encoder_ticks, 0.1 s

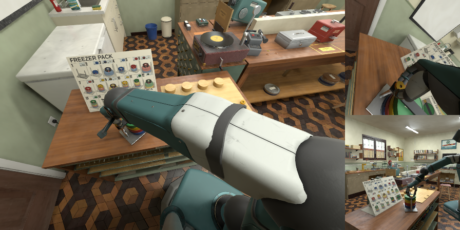R joints -83 10 105 28 0, 112 545 971, 0 1 -100, 13 99 1, 22, tips 15 28 125, 21 65 125, 5 65 125. Torso joints 481. Base. Head 30 56. Camera 2 208 1421, 49 28 -83, 49 -87 0
1104,2159,3241,2367,2051,22,15,28,125,21,65,125,5,65,125,481,0,0,2048,2386,2684

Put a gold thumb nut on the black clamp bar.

1103,2158,3242,2368,2052,27,15,25,125,21,68,126,4,69,126,481,0,0,2048,2385,2684
